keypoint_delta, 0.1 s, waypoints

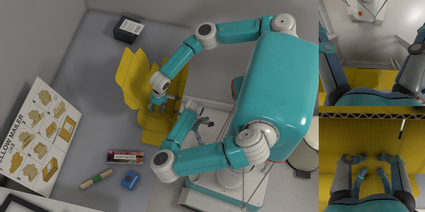R 17 1468 878, -3 100 1, -84 -2 -55, 39, tips 0 -25 123, 24 0 123, 0 27 123, -26 0 123. L 160 1451 739, -1 100 2, 54 3 -84, 126, tips 0 105 99, 104 0 100, 0 -105 99, -104 0 100. Base. Camera 2283, 1 86 51, 100 -2 0

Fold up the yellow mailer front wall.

R503511500501501503493500499t500498501i507500502m500500500r500500500 L531506490505502508504498507t500500500i501500499m500493489r499500498 B500500500
